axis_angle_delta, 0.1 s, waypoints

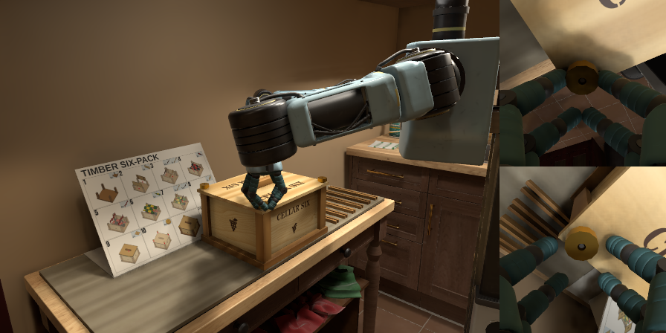R 598 -162 197, 8 5 -100, -52 86 0, 39, tips 18 -28 131, 19 27 131, -19 22 130, -19 -21 130. L 409 157 196, -6 6 -100, -67 -74 0, 21, tips 18 18 130, 19 -19 131, -19 -8 128, -19 7 128. Base. Camera 16 906 533, 48 -83 -27, -87 -49 -3

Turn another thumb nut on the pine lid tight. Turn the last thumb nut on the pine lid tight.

right position: 0.0 0.0 0.0; rotation: 0.75 0.38 0.55 0.3; gripper: 3.8; thumb: 0.0 0.1 0.0; index: 0.0 0.0 0.0; middle: 0.0 0.5 0.1; ring: 0.0 -0.5 0.1
left position: 0.6 0.4 0.0; rotation: 0.00 0.00 -1.00 23.1; gripper: 0.6; thumb: 0.0 -2.2 -0.9; index: 0.0 3.3 -1.8; middle: 0.0 2.3 -1.4; ring: 0.0 -2.3 -1.4
base: 0.0 0.0 0.0
